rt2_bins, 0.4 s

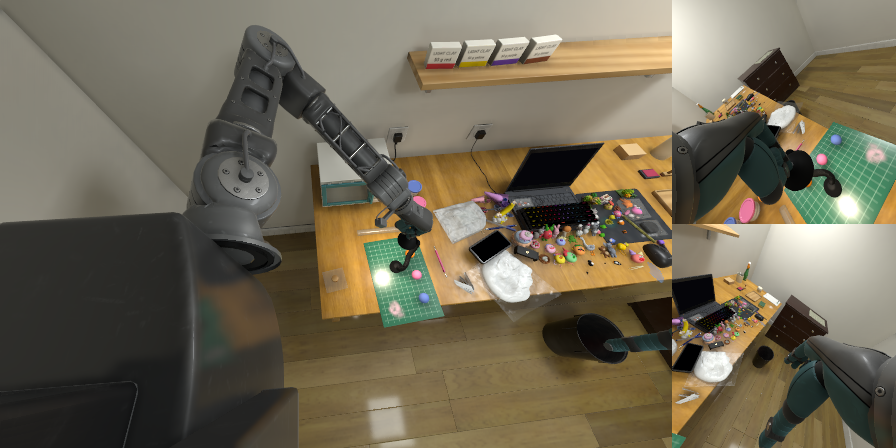R 610 38 530, 0 0 -100, 100 0 0, 96, tips 15 -12 123, 21 106 124, 4 106 125, -13 107 122. L 402 340 258, 1 0 -100, -96 29 -1, 0, tips 21 -44 81, 18 -46 124, 6 -44 74, -10 -40 66. Base. Camera 165 63 899, 3 46 -89, 100 -7 0

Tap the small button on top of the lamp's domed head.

0 128 128 128 128 128 128 0 128 128 128 128 128 128 128 128 128 128 128 128 133 121 158 128 128 128 255 128 128 128 128 128 128 128 128 128 128 128 128 128 128 128
